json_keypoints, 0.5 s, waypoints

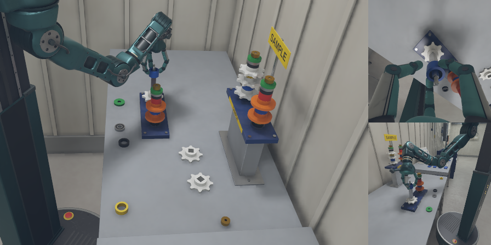R 187 531 180, 0 -1 -100, 68 -74 1, 41, tips 0 -25 152, 26 15 154, -26 15 154. Base. Camera 728 -744 995, -22 75 -62, 93 35 9
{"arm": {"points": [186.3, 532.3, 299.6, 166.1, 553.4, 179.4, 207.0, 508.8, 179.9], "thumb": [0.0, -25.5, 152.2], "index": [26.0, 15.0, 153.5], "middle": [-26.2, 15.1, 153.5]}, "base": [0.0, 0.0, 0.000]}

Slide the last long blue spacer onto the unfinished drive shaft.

{"arm": {"points": [165.0, 553.9, 251.9, 170.7, 548.1, 130.0, 200.7, 515.6, 141.5], "thumb": [0.0, -25.2, 152.0], "index": [13.6, 8.3, 148.7], "middle": [-13.6, 8.3, 148.7]}}
